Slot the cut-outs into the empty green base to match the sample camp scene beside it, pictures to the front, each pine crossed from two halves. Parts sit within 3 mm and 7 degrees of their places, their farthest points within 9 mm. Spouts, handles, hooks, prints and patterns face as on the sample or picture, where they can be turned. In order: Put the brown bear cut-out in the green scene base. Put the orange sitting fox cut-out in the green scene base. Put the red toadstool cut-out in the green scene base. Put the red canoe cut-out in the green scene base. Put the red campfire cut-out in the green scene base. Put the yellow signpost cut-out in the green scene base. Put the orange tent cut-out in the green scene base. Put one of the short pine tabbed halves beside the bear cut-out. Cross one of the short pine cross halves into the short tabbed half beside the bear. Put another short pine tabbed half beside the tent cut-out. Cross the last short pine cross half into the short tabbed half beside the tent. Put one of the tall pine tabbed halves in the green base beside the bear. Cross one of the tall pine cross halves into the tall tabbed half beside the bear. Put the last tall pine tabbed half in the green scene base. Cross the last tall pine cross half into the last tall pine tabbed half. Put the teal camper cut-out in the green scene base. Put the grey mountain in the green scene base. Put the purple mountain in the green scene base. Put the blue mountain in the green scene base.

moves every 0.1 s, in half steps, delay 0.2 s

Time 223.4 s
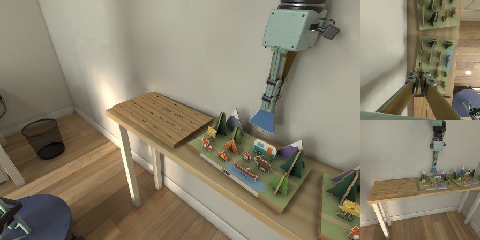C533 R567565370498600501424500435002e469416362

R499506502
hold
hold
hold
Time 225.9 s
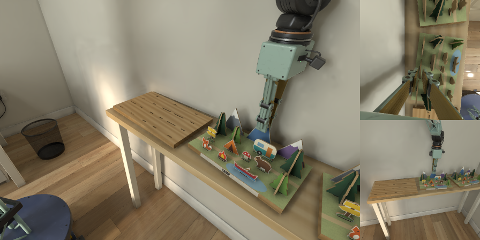C533 R568580370501600500424501435016e472426363

hold
R500482500500500500534
R500460500
R499432497
R500420493
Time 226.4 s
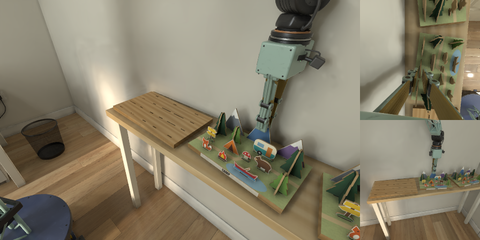C533 R568579370501600500424500435016e472425363

R500416484
R503416474
R502428460
R502442448
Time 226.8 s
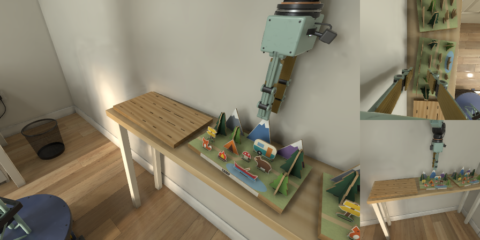C533 R568564369502600500424501435050e469413362

R505456438
R506462430
R505470420
R505476415
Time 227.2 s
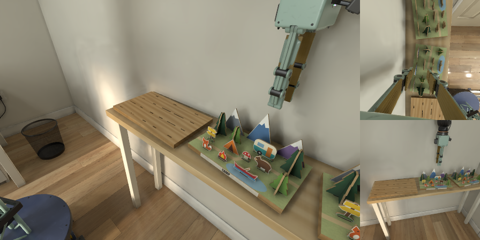C533 R568551359501600500424501435050e466405356

R507480416
R506486425
R503490442
R502496460
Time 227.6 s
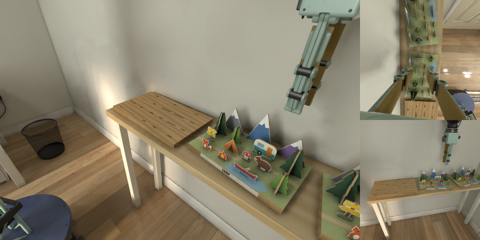C533 R570545342501600501424501435050e465404345

R501498482
R500500496
hold
hold
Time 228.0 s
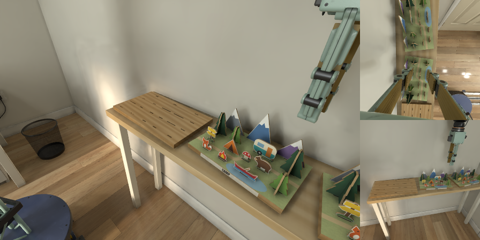C533 R570544333501600501424501435050e465404340

hold
hold
hold
hold
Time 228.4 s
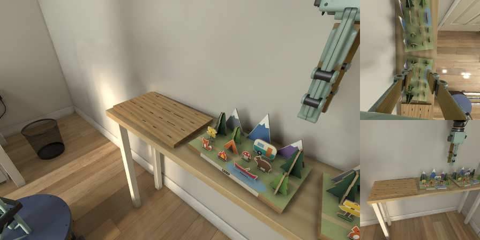C533 R570544333501600500424501435050e465404340

hold
hold
hold
hold
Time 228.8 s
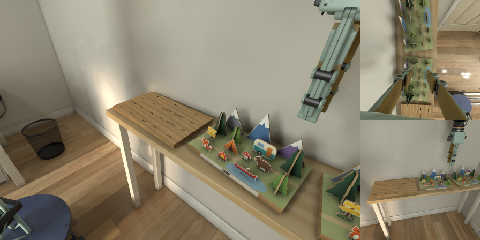C533 R570544333501600500424501435050e465404340

hold
hold
hold
hold
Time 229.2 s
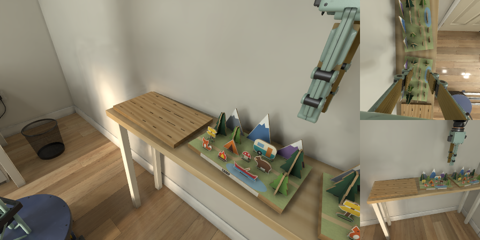C533 R570544333501600500424501435050e465404340

done
